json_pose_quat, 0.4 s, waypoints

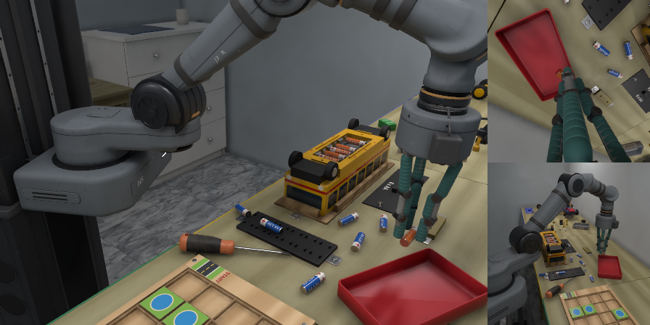R 634 -79 99, -4 0 -100, -84 54 4, 22. Base. Camera 467 -644 461, -16 89 -42, 98 17 0
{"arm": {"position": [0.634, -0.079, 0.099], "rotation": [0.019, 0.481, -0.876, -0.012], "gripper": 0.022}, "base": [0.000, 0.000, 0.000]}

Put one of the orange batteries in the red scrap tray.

{"arm": {"position": [0.649, -0.137, 0.039], "rotation": [0.002, 0.312, -0.950, -0.005], "gripper": 0.000}, "base": [0.000, 0.001, 0.000]}
